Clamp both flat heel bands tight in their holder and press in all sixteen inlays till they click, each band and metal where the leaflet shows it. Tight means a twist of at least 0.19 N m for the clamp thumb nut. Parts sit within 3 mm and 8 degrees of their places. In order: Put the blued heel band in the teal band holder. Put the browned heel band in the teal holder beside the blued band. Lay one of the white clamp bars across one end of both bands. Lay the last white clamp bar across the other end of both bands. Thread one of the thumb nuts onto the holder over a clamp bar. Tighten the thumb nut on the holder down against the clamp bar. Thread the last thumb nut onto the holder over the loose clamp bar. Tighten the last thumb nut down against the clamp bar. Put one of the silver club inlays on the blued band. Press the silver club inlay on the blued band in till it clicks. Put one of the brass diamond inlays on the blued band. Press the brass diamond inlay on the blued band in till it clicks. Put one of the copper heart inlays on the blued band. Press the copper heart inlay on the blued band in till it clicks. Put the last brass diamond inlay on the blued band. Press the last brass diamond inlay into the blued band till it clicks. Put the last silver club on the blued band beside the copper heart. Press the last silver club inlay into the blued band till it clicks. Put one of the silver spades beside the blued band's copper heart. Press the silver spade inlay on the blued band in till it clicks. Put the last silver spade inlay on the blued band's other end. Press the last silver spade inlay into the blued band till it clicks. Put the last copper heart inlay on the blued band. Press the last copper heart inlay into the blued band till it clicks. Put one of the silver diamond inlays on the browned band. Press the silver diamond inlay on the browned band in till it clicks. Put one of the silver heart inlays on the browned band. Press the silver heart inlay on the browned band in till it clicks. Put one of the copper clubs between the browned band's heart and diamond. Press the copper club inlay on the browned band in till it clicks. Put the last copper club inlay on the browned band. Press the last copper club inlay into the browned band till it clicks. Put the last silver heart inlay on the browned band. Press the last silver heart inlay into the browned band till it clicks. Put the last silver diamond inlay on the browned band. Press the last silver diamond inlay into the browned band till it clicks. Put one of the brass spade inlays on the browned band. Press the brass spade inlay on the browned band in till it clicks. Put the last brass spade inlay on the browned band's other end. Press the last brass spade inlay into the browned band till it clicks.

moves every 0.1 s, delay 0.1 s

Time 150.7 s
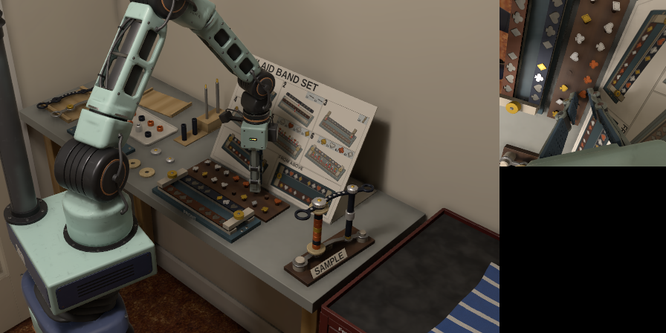C534 R502763620500600500516500599025e455627585

R500503500
hold
R500500500500500500489
hold
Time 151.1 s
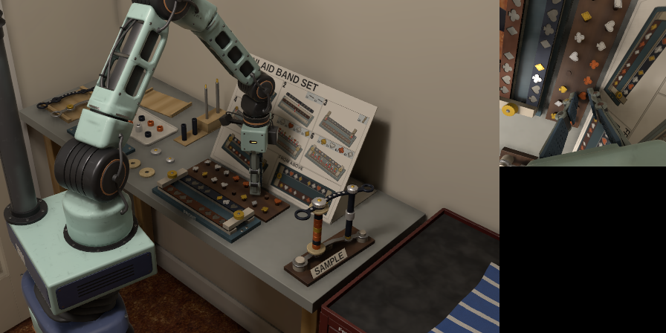C534 R502765620500600500516500599025e456628585

hold
hold
hold
hold
R499496500
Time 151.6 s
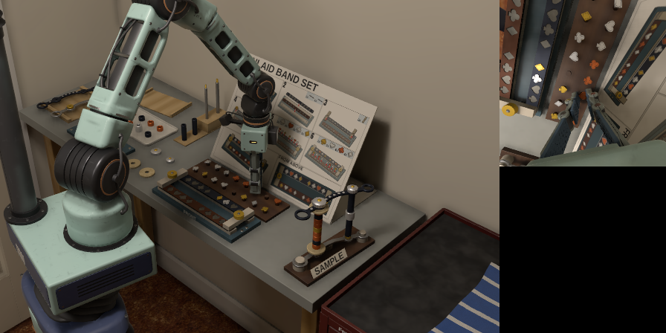C534 R502765620500600500516500599017e456628585

R497491500
R491486501500502500500
R483485502500504500500
R468490504500507500500
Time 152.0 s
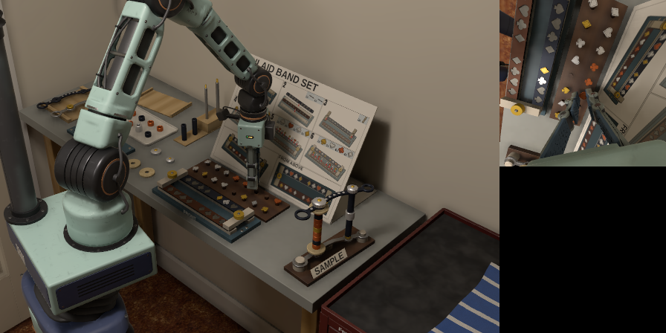C534 R499760621500600500518500598017e454626584

R454496505499510501500
R447499506499512500500
R445500507500513500500
R451502506500512501500
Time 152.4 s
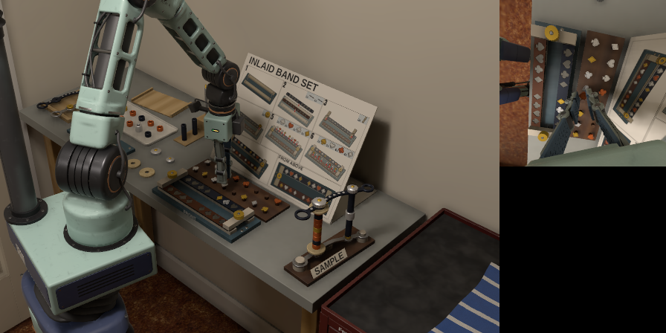C534 R479759623501600500533500594017e442621582

R459504504500509501500
R473507503500506501500
R486509502
R495508501
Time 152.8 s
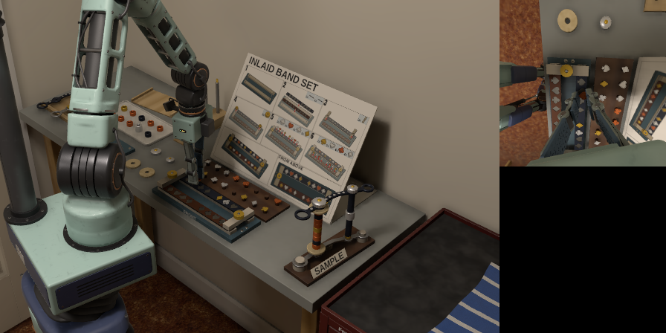C534 R463761624500600500544500590017e433619582

R499504500
hold
R500501500500500500510
R500501500500500500506
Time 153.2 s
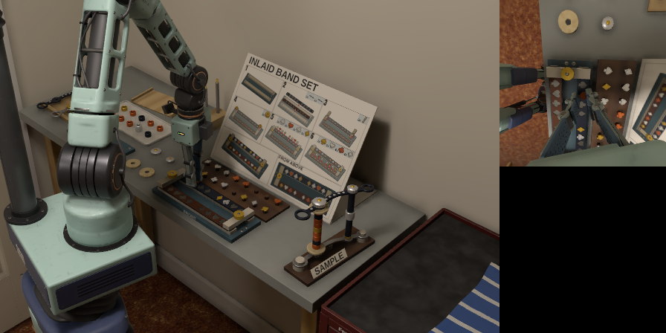C534 R463762624500600500545500590017e433620584

hold
hold
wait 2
R500499500
R500497499
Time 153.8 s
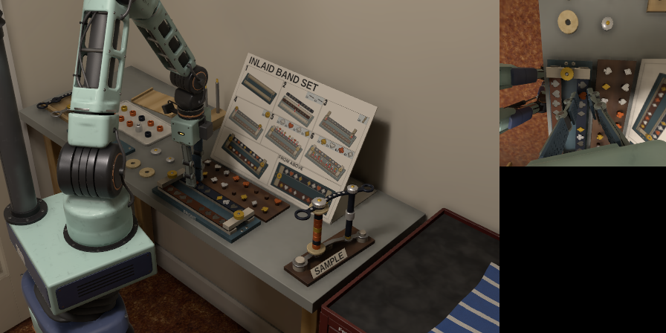C534 R463762624500600500545500590023e433620583

R500496499
hold
hold
R500500500500500500484
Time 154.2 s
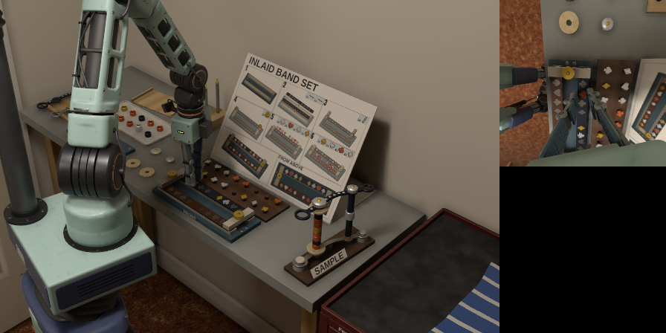C534 R463761624500600500545500590023e433619582

hold
hold
hold
hold
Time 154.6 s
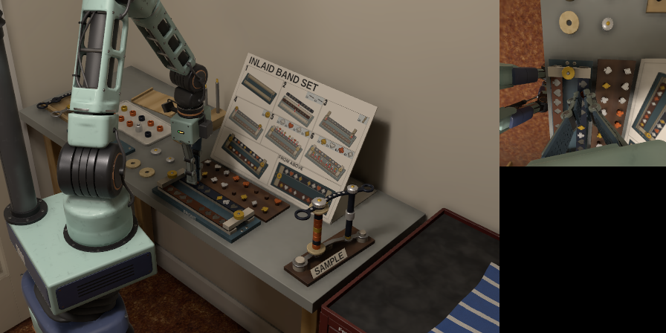C534 R463761624500600500545500590004e433619582

R500503500
R500507500
R500509500
R500511500
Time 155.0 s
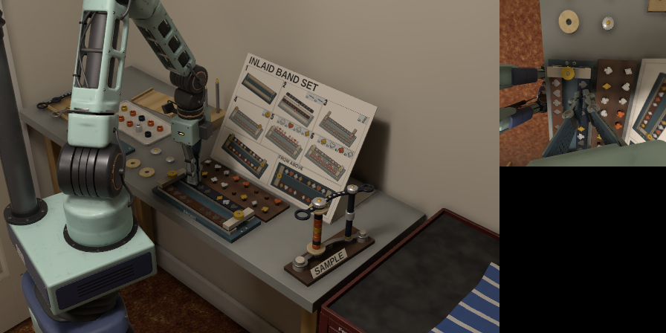C534 R463762624500600500545500590003e433620583

R500511500
hold
hold
R501505501499499500513
R501500503499497500500
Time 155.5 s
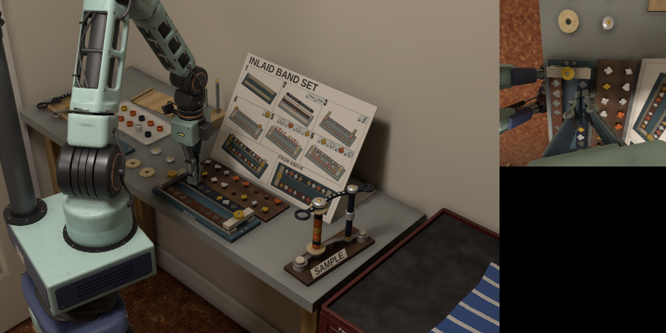C534 R463762624500600500545500590001e433620584

R504493508500489500500
R506488513500479500500
R510491522500469500500
R512498527500463500500e511509511
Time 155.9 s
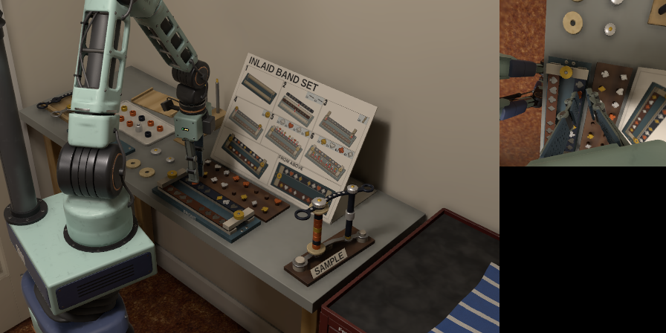C534 R464759627500600500529500596019e434620583

R510505521500470500500
R506508513500480500500
R503508506501490500500
R501506503501496500500
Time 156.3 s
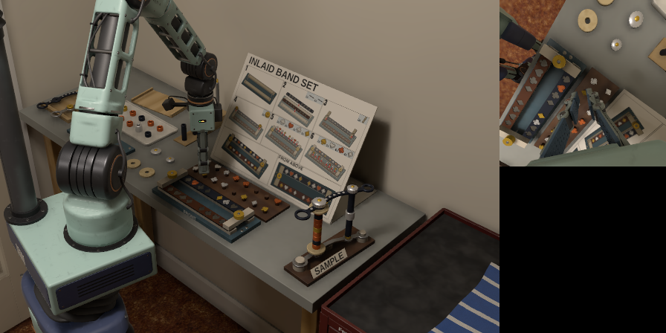C534 R468761636500600499485501599019e438624588

R500503501
hold
R500500500
hold
hold
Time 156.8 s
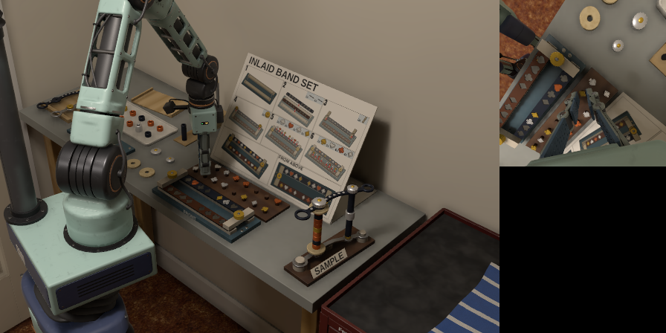C534 R468762637500600500481500598019e439625589

R500503500
R500506500
R500507500500501500500
R500506500
hold
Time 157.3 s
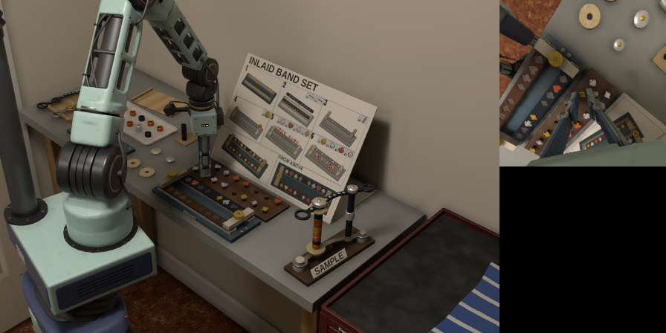C534 R468764637500600500482500598019e440626590

R500501500
R500500500500500500490
hold
hold
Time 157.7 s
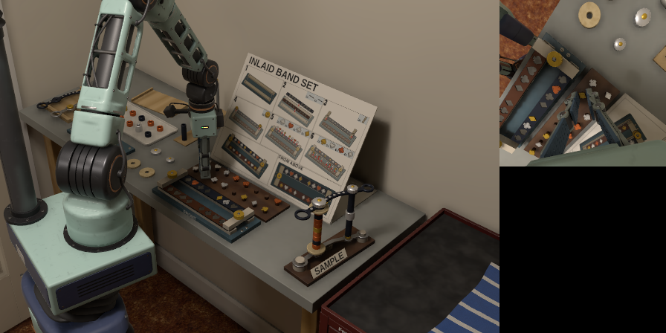C534 R468765637500600500482500598018e440626590

hold
hold
R500500500500500500497
hold
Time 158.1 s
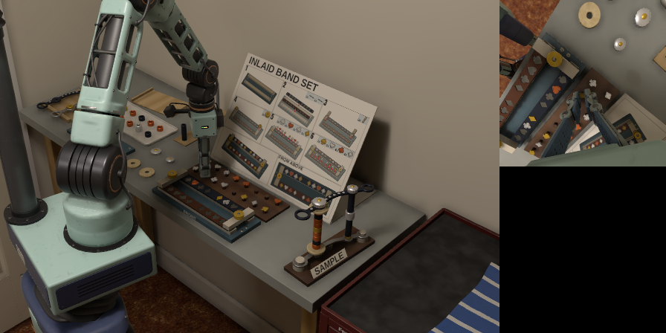C534 R468765637500600500482500598011e440626590

hold
R500496499
R500492497
R500487493
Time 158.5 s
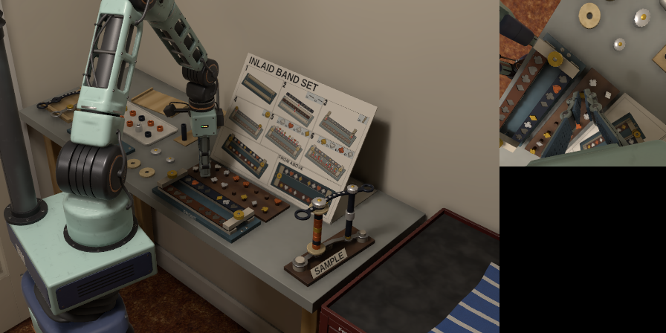C534 R468764637500600500482500598011e440626590

R501486486500501500500
R504489474
R505495462500502500500
R505501460500502500500
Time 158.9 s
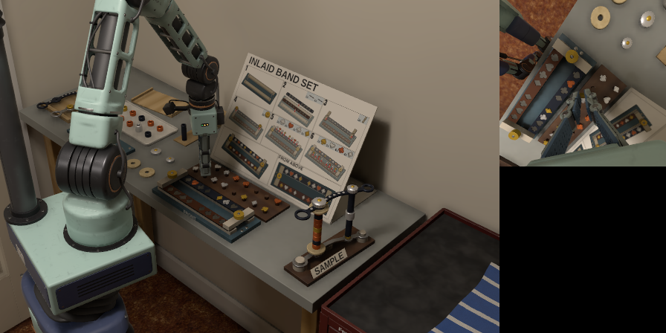C534 R469759628500600500483500599011e439621583

R504505466499502500500
R503507480
R501508491
R500507497
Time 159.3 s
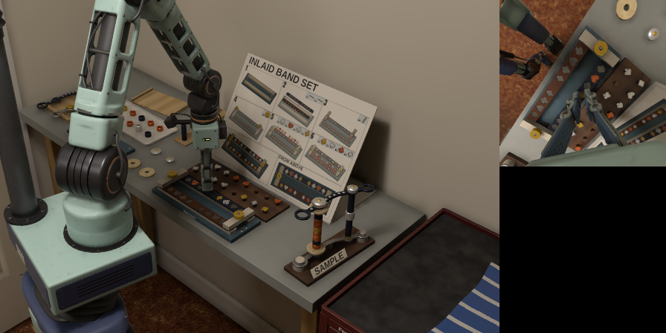C534 R471761616500600500485500599011e441618577

R500504499
hold
R500501500500500500506
hold
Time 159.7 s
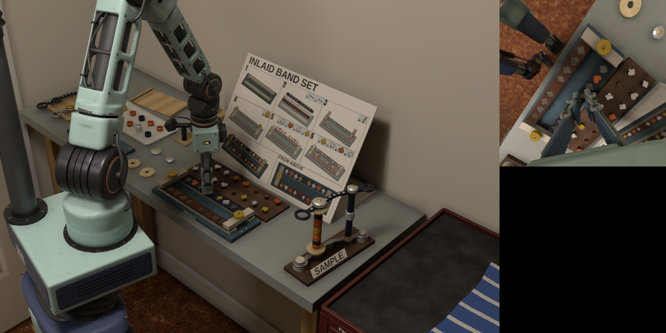C534 R471762615500600500485500599011e441618578

hold
hold
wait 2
R500498500
R500496500
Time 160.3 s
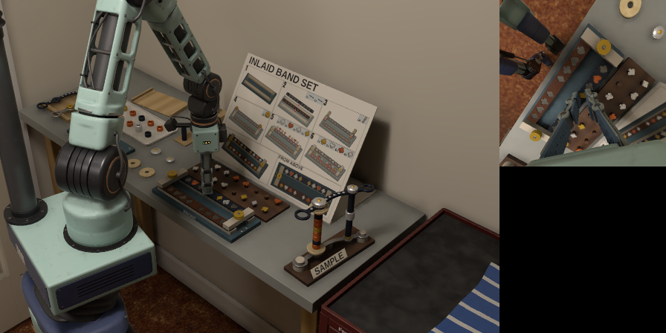C534 R471762615500600500485500599016e441618578

R500496500
hold
R500499500
R500500500500501500490
